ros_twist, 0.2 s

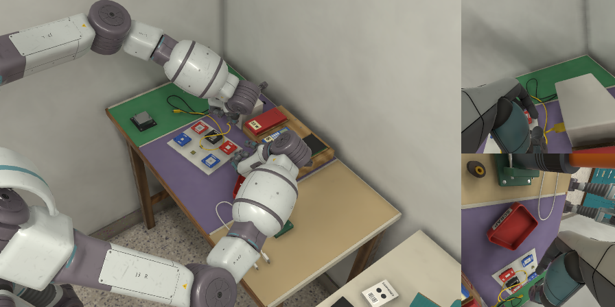R 717 -6 137, 29 90 -33, -79 3 -61, 13, tips 22 35 153, 23 82 155, 9 55 93. L 793 202 73, 16 10 -98, 27 -96 -6, 7, tips 24 -38 134, 26 -78 135, 9 -55 93. Base. Camera 87 -815 1234, 40 55 -74, 82 -58 1

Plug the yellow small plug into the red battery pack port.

right_twist: {linear: {x: 0.000, y: 0.000, z: 0.000}, angular: {x: 0.00, y: 0.00, z: 0.00}}
right_gripper: {position: 0.013}
right_thumb: {thumb_x: 0.000, thumb_y: 0.000, thumb_z: 0.000}
right_index: {index_x: 0.000, index_y: 0.000, index_z: 0.000}
right_middle: {middle_x: 0.000, middle_y: 0.000, middle_z: 0.000}
left_twist: {linear: {x: -0.029, y: 0.011, z: 0.058}, angular: {x: -0.42, y: 0.40, z: 0.44}}
left_gripper: {position: 0.008}
left_thumb: {thumb_x: 0.000, thumb_y: 0.000, thumb_z: 0.000}
left_index: {index_x: 0.000, index_y: 0.000, index_z: 0.000}
left_middle: {middle_x: 0.000, middle_y: 0.000, middle_z: 0.000}
cmd_vel: {linear: {x: 0.000, y: 0.000}, angular: {z: 0.00}}
